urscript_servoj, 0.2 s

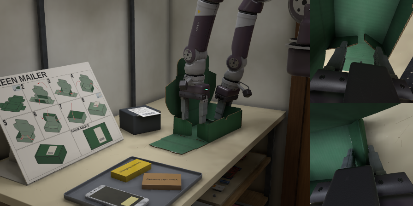R joints -14 59 30 81 3 -3 11, 477 -85 35, 22 5 -97, 0 -100 -6, 32. L joints -9 55 25 82 0 18 -80, 464 122 76, 0 0 -100, -100 0 0, 63. Torso joints 880. Base. Camera -277 1191 455, 63 -74 -24, -76 -65 0
servoj([-0.2466, 1.0346, 0.5163, 1.4142, 0.0548, -0.0570, 0.2006]) # right
rq_move(167) # right
servoj([-0.1644, 0.9662, 0.4303, 1.4350, -0.0045, 0.3104, -1.4017]) # left
rq_move(85) # left
set_torso([0.880])
set_base([0.000, 0.000, 0.0000])

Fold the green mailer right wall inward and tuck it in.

servoj([-0.2543, 1.0159, 0.5758, 1.4789, 0.1692, -0.3117, 0.0950]) # right
rq_move(183) # right
servoj([-0.1629, 0.9826, 0.4329, 1.4251, -0.0027, 0.3016, -1.4047]) # left
rq_move(90) # left
set_base([0.000, 0.000, 0.0001])
